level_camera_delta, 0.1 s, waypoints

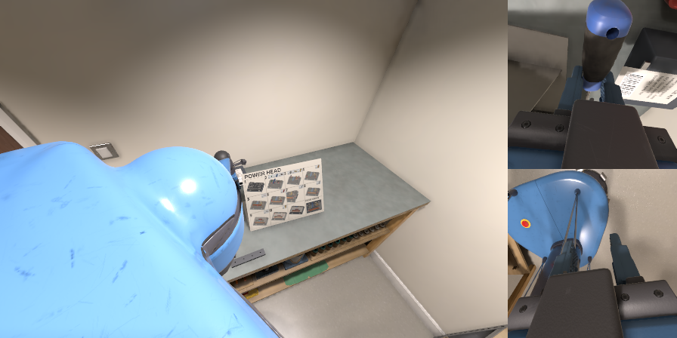R 218 949 -201, 0 100 0, 50 0 -86, 46. L -92 767 686, 26 96 9, -32 0 95, 27. Base. Head 55 43. Camera 1685, 0 68 73, 100 0 0

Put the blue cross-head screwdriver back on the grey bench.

R500500500501500501500 L500515500500502500474 B500500500 E496500
